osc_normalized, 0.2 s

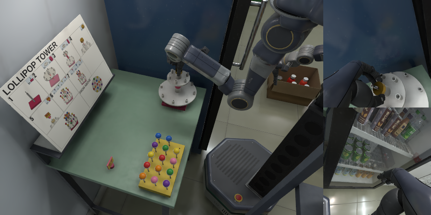R 201 -198 811, 0 0 -100, 100 0 0, 96, tips 15 -12 123, 21 106 124, 4 106 125, -13 107 122, -28 104 102. L 420 251 983, -1 0 -100, -73 69 0, 23, tips 14 -27 124, 24 -66 125, 7 -65 125, -9 -40 59, -21 -40 54. Base. Camera -102 799 1652, 48 -41 -78, -66 -75 -1

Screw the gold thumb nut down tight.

[0.003, 0.001, -0.001, 0.000, 0.000, 0.000, -1.00, 0.000, 0.000, 0.000, 0.000, 0.000, 0.000, 0.000, 0.000, 0.000, 0.000, 0.000, 0.000, 0.000, 0.000, 0.000, 0.002, -0.001, 0.005, 0.003, -0.001, -0.116, 0.83, 0.000, 0.000, 0.000, 0.000, 0.000, 0.000, 0.000, 0.000, 0.000, 0.000, 0.000, 0.000, 0.000, 0.000, 0.000, 0.000, 0.000, 0.000]
